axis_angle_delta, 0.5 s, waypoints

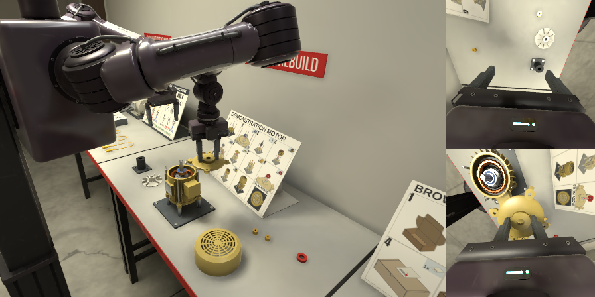R 387 -148 244, 0 0 -100, 91 -41 0, 43. L 477 241 241, 0 0 -100, -99 11 0, 110. Base. Camera -110 -711 635, 64 64 -43, 71 -70 2

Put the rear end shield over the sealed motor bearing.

right position: -2.9 10.9 0.1; rotation: 0.01 0.00 -1.00 4.3; gripper: 3.3
left position: 0.0 0.2 0.0
base: 0.0 0.0 0.0
